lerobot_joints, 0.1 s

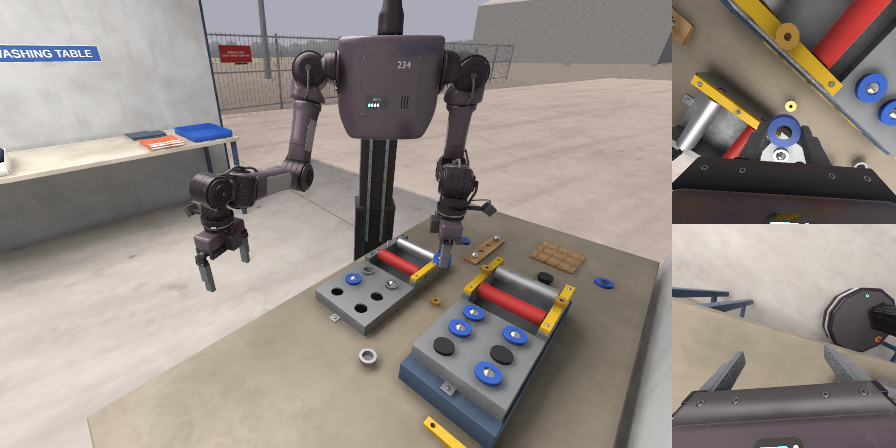R joints 14 8 17 91 13 -107 81, 490 -394 166, 0 0 -100, -93 38 0, 110. L joints -7 3 -16 115 2 -107 95, 391 140 151, 0 1 -100, 99 -16 0, 46. Torso joints 915. Base. Camera 1076 -111 619, -88 -4 -48, -4 100 0
{"right_j1.pos": 13.8, "right_j2.pos": 8.1, "right_j3.pos": 16.9, "right_j4.pos": 91.0, "right_j5.pos": 12.8, "right_j6.pos": -106.9, "right_j7.pos": 81.5, "right_grip.pos": 100, "left_j1.pos": -7.5, "left_j2.pos": 3.2, "left_j3.pos": -15.9, "left_j4.pos": 114.9, "left_j5.pos": 2.2, "left_j6.pos": -106.6, "left_j7.pos": 95.0, "left_grip.pos": 41, "t1.pos": 914.8, "forward.pos": 0.0, "left.pos": 0.0, "turn_left.pos": 0.0}

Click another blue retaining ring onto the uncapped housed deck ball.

{"right_j1.pos": 13.8, "right_j2.pos": 8.1, "right_j3.pos": 16.9, "right_j4.pos": 91.0, "right_j5.pos": 12.8, "right_j6.pos": -106.9, "right_j7.pos": 81.5, "right_grip.pos": 100, "left_j1.pos": -5.3, "left_j2.pos": 3.3, "left_j3.pos": -25.9, "left_j4.pos": 109.4, "left_j5.pos": 1.8, "left_j6.pos": -103.2, "left_j7.pos": 99.7, "left_grip.pos": 33, "t1.pos": 914.7, "forward.pos": -0.1, "left.pos": 0.1, "turn_left.pos": 0.0}
